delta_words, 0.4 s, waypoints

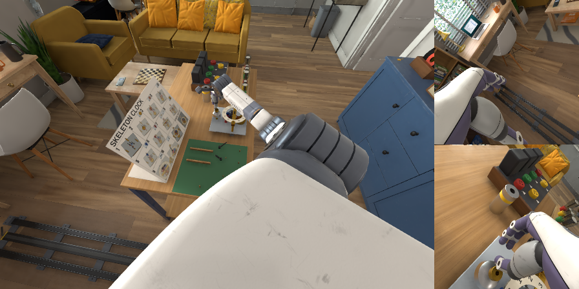R -9 632 713, 0 100 0, -16 0 99, 19, tips 18 31 124, 24 65 125, 6 65 125, -10 40 65, -21 39 59. L -477 245 113, 0 100 0, 78 0 -62, 96, tips 15 12 123, 21 -106 124, 4 -106 125, -13 -107 122, -28 -104 102. Base. Head -52 55. Camera 738, 0 82 57, 100 0 0

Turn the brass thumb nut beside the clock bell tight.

R right 13 down 2 near 18 ccw 9 open 1t496499500i500500500m500500500r500500500l499501500 L right 1
